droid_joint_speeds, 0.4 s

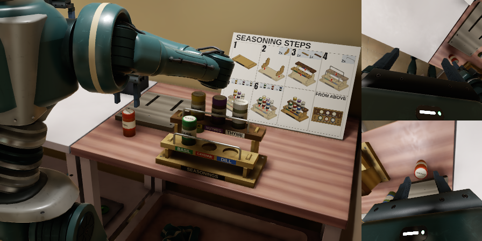R joints 63 41 -70 118 -107 101 86, 384 -148 937, -1 0 -100, 26 97 -1, 58. L joints 109 28 -94 88 -73 95 -120, 484 111 1119, 0 0 -100, 0 -100 0, 110. Torso joints 428. Base. Camera -719 -487 1446, 88 14 -45, 16 -99 2

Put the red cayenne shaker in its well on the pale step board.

[-0.09, 0.05, -0.05, 0.02, -0.14, -0.10, -0.02, 0.47, 0.00, 0.00, 0.00, 0.00, 0.00, 0.00, 0.00, 0.00, 0.000, 0.000, 0.000, 0.000]
